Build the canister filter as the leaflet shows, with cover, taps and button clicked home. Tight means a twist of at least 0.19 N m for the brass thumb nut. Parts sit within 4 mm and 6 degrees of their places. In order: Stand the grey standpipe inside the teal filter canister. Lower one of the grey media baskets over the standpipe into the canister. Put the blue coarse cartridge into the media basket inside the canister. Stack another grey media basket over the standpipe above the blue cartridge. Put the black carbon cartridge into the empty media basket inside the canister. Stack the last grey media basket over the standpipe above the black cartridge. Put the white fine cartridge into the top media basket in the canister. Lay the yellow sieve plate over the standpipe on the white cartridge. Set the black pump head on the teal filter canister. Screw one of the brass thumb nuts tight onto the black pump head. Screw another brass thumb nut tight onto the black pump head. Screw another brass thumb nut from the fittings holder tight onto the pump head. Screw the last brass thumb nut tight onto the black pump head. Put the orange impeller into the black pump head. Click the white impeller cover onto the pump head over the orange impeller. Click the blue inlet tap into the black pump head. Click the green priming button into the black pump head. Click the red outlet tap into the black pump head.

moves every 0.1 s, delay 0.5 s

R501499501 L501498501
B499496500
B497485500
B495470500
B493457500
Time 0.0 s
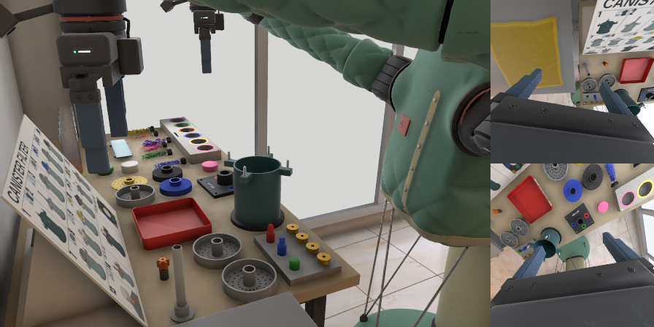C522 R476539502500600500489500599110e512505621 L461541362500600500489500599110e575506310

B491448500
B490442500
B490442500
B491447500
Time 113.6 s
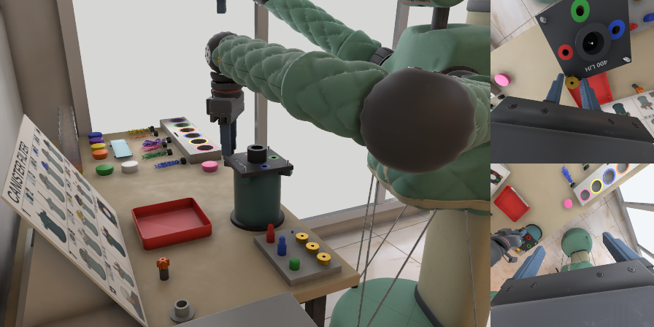C522 R484509545500600500497500600110e519491660 L490582473500600500475500403032e549530362

L501498501500443500500
L501498500500443500500e499493503
L501498500500444500500
L501498500500442500500e499491504
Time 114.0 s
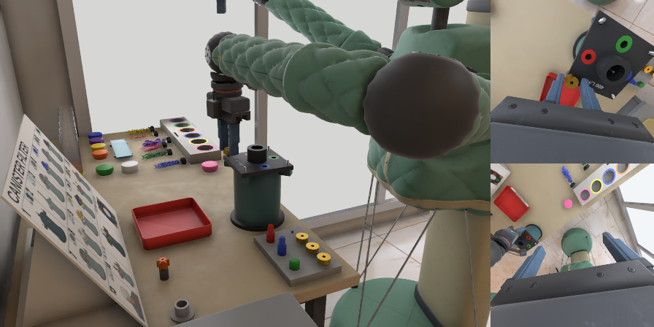C522 R484509545500600500497500600110e520491660 L490582473500600500564500423032e550526362

L501499501500443500500
L501498501500444500500e499490505
L501499501500444500500
L501498501500443500500e499490504
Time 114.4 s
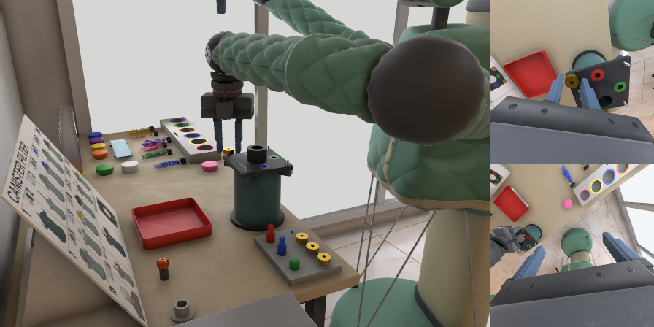C522 R484509545500600500497500600110e519491661 L490582473500600500599500485032e551523363

L501499501500442500500
L501498500500444500500e499489505
L501499500500444500500
L501498501500444500500e499489505
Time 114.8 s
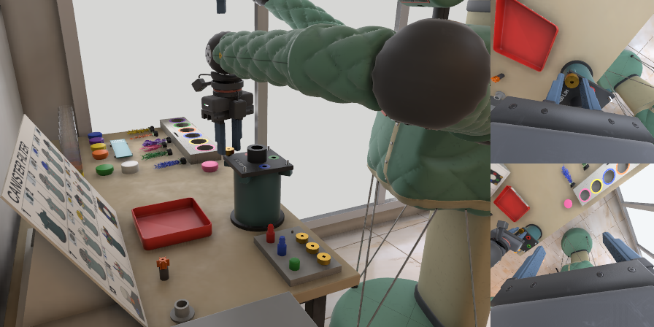C522 R484509545500600500497500600110e519491660 L490582473500600500577500564032e552518364

L501499501500443500500
L501498500500444500500e499489506
L501498500500443500500
L501498501500445500500e500488506
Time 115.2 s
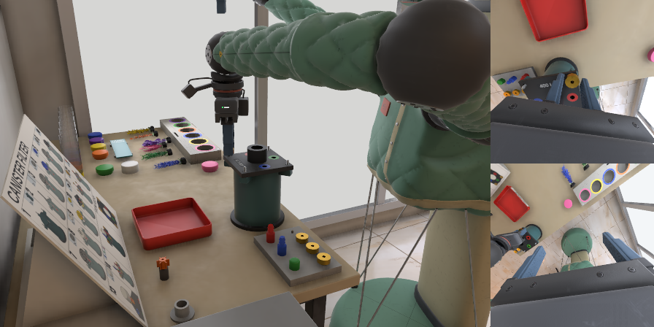C522 R484509545500600500497500600110e519491661 L490582473500600500493500600032e553513365

L501499501500458500500
L500499501500474500500
L501499500500488500500
hold
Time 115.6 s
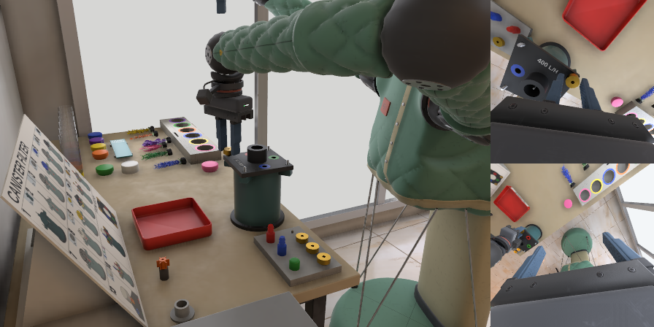C522 R484509545500600500497500600110e519491661 L490582473500600500422500563032e554508366

hold
hold
L501498501500508500490
L501498501500518500500
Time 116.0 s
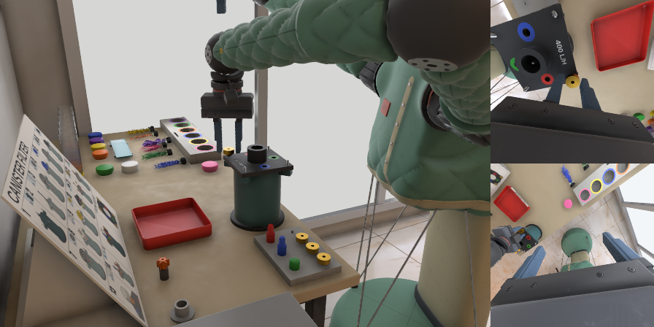C522 R484509545500600500497500600110e519491660 L490582473500600500400500506032e555504368

L501499500500534501500e494509500
L501499500500548501500
L501499500500556500500e493514498
L501499500500556500496
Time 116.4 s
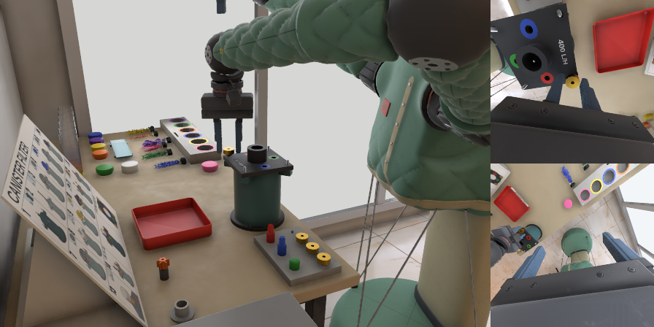C522 R484509545500600500497500600110e519491660 L490582473500600500400500503032e556503368

L501499500500558500500e493515499
L501499500500558500500
L501499500500557500500e493514499
L501499500500556500500
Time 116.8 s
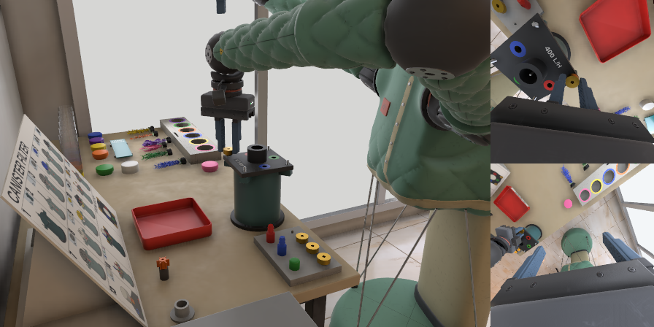C522 R484509545500600500497500600110e519491661 L490582473500600500408500538025e555507366

L501499500500557500500e493512500
L501499500500557500500
L501499500500557501500e494512501
L501499500500557501500
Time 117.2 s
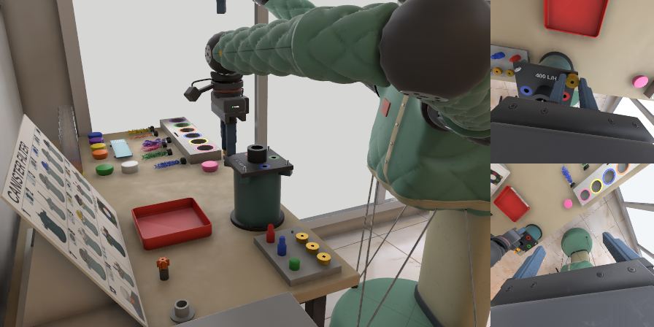C522 R484509545500600500497500600110e519491660 L490582473500600500477500597025e554512365

L501499500499558500500e493512501
L501499500499557500500
L501499501500557500500e494511500
L501499501500557500500
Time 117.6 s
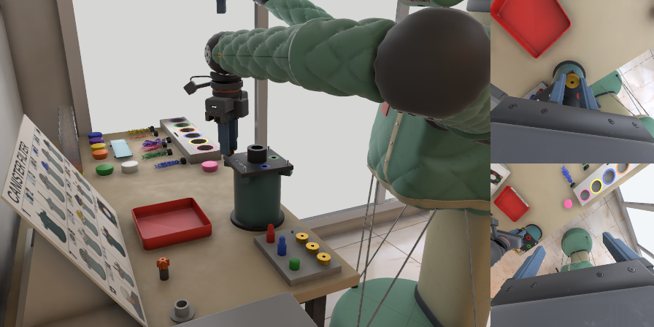C522 R484509545500600500497500600110e519491661 L490582473500600500556500583025e552517364

L502499501500556500500e495511500
L502499500500557500500
L502499500500557500500e496510500
L502499500500556500500
